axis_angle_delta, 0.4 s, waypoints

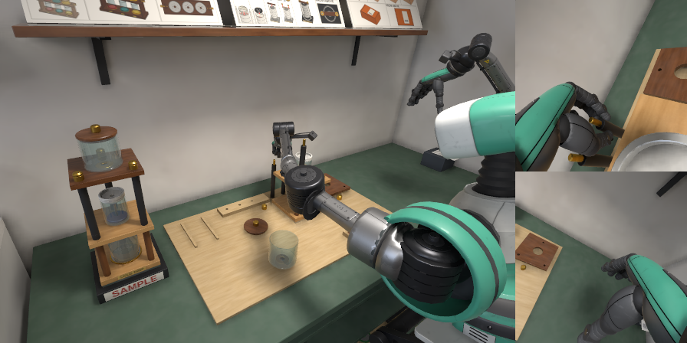R 438 -340 414, 0 0 -100, 98 -18 0, 96, tips 15 -12 123, 21 106 124, 4 106 125, -13 107 122, -28 104 102. L 741 0 150, 6 -5 -100, -78 62 -7, 12, tips 15 -31 125, 24 -59 125, 7 -58 126, -10 -40 66, -21 -39 60. Base. Camera -79 665 660, 74 -48 -46, -54 -84 2

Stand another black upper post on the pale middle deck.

right position: 0.0 0.0 0.0; thumb: 0.0 0.0 0.0
left position: 0.0 0.0 0.9; gripper: 0.0; thumb: 0.1 -1.2 -0.3; index: -0.1 0.5 -0.2; middle: -0.1 0.4 -0.2; ring: 0.0 0.0 -0.5; little: 0.1 -0.1 -0.4
base: 0.0 0.0 0.0
